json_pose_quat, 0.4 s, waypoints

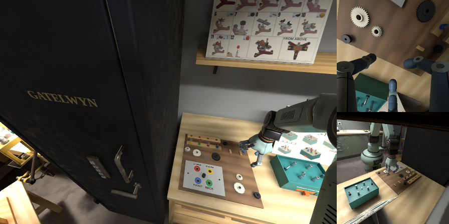R 476 -122 970, 0 0 -100, 100 -4 0, 60, tips 0 -47 147, 28 16 135, -29 17 136. Base. Camera 53 227 1567, 74 15 -65, 20 -98 0
{"arm": {"position": [0.476, -0.122, 0.970], "rotation": [0.002, 0.721, 0.693, 0.001], "gripper": 0.060, "thumb": [0.000, -0.047, 0.147], "index": [0.028, 0.016, 0.135], "middle": [-0.029, 0.017, 0.136]}, "base": [0.000, 0.000, 0.000]}

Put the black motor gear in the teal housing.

{"arm": {"position": [0.497, -0.010, 0.945], "gripper": 0.034, "thumb": [0.000, -0.026, 0.133], "index": [0.020, 0.012, 0.133], "middle": [-0.021, 0.012, 0.133]}}
